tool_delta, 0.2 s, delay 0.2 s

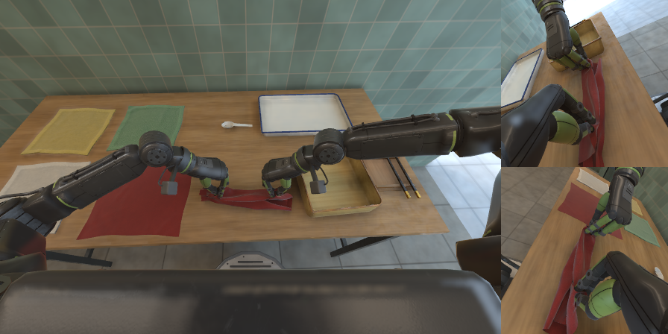R 67 515 238, -2 99 -16, -98 2 21, 0, tips 16 33 123, 23 44 124, 6 42 123, -10 43 56, -22 42 51. L -94 510 239, 6 98 -17, -96 1 -29, 0, tips 15 -40 124, 25 -47 125, 6 -42 123, -10 -43 56, -22 -41 51. Base. Head 0 57. Camera 577, 0 84 54, 100 0 0

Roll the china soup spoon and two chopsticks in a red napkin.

R482505486499497500500t503529487i494487493m498489492r500500500l501500500 L481493487500497499500t505466481i492516492m498512492r500500500l500500500 B500500500
